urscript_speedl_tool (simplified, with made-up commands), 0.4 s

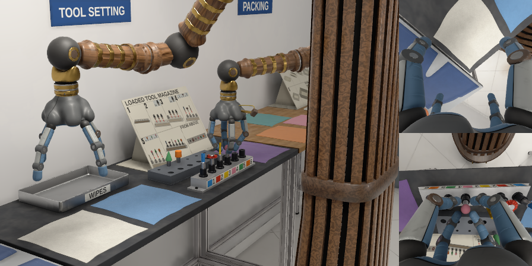R 102 542 1964, 0 100 0, -98 0 -18, 36, tips 0 -28 179, 28 0 179, 0 28 179, -28 0 179. L -332 417 1358, 0 100 0, 55 0 84, 195, tips 0 110 179, 110 0 179, 0 -110 179, -110 0 179. Base. Camera 648, 0 24 97, 100 0 0

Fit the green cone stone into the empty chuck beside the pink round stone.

right: speedl(in_tool([-0.001, 0.004, -0.095, 0.00, 0.00, 0.00]), a=5)
right: rq_move(209)
right: set_thumb([0.000, 0.000, 0.000])
right: set_index([0.000, 0.000, 0.000])
right: set_middle([0.000, 0.000, 0.000])
right: set_ring([0.000, 0.000, 0.000])
left: speedl(in_tool([0.000, 0.000, 0.000, 0.00, 0.00, 0.00]), a=5)
left: rq_move(0)
left: set_thumb([0.000, 0.000, 0.000])
left: set_index([0.000, 0.000, 0.000])
left: set_middle([0.000, 0.000, 0.000])
left: set_ring([0.000, 0.000, 0.000])
set_base([0.000, 0.000, 0.000])
